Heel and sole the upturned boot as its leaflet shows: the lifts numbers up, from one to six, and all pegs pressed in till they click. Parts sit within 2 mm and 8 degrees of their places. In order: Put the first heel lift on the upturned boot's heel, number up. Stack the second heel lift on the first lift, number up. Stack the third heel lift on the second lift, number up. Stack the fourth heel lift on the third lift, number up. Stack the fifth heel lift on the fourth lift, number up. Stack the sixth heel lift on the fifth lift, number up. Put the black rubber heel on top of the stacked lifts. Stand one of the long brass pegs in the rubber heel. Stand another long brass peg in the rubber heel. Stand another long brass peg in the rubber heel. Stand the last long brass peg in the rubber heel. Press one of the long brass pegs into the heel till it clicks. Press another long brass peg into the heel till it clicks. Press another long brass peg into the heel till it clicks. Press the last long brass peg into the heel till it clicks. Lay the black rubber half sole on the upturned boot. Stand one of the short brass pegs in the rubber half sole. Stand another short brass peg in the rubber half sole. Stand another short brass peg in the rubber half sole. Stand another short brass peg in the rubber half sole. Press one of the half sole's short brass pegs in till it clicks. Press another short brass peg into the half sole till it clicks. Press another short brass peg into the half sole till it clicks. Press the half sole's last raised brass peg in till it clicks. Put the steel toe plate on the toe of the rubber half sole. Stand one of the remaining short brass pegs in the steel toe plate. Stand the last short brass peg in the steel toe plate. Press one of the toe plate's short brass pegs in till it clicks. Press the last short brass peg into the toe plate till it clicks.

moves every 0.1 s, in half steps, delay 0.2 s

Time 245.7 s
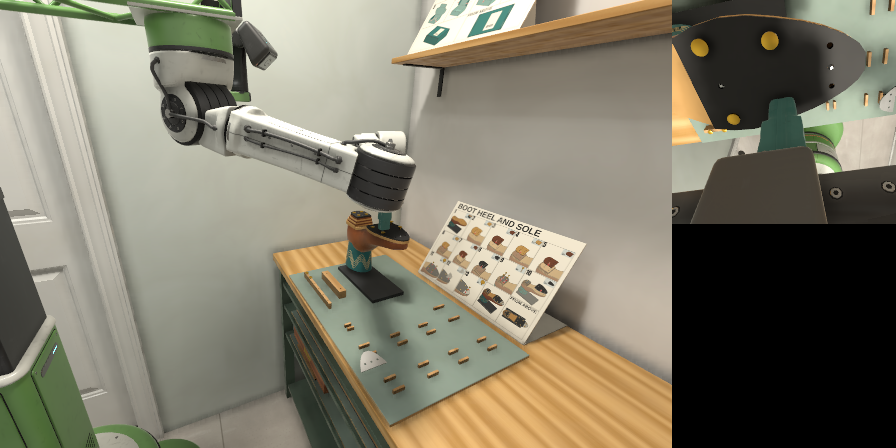C520 R534579454500600500545500411000e517526370

R558498529e516488539
R545506524
R527514513
R510520505
R502524502
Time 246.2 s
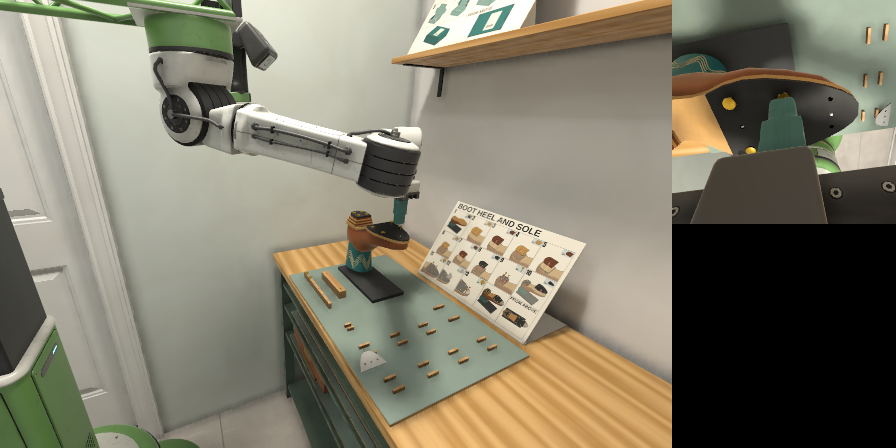C520 R546578460500600500545500411000e520522378

R500524500
R498526498
hold
R500512500
R500494500
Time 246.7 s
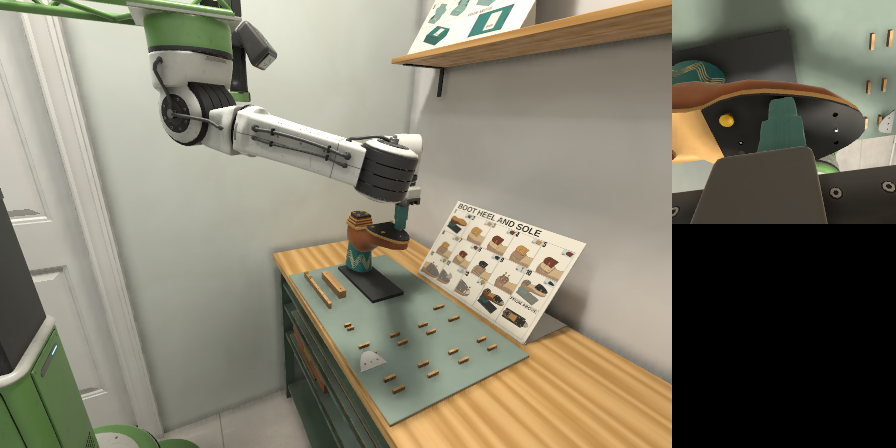C520 R547583461500600500545500411000e520525379

R498476502
R493466514
R486472531e509482524
R481488547e510490536
R479498553e510494543
